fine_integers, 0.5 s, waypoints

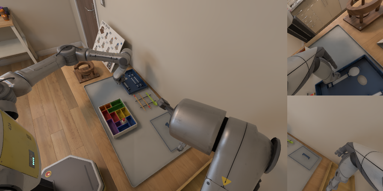R 643 -340 389, 0 0 -100, 100 0 0, 104, tips 9 -10 133, 25 112 135, 7 113 135, -11 113 131. L 700 320 51, 30 1 -95, 95 3 30, 7, tips 16 -34 135, 17 -67 135, 7 -47 81, -11 -44 72. Base. Camera 386 -401 802, 39 52 -76, 84 -54 6
64327,-34009,38893,-22190,-22207,8,10370,876,-996,13307,2489,11225,13492,652,11268,13534,-1138,11308,13134,69967,31962,5143,20286,20831,3250,652,1584,-3428,13454,1655,-6675,13538,683,-4725,8062,-1080,-4376,7151,0,0,0

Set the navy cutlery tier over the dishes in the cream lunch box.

64353,-34013,38879,-22183,-22201,2,10370,877,-993,13308,2491,11221,13493,655,11266,13535,-1140,11305,13136,70026,31969,2735,20314,20935,3220,7,1684,-4028,13454,1755,-6175,13538,675,-4698,8088,-1078,-4366,7192,-9,-7,-2
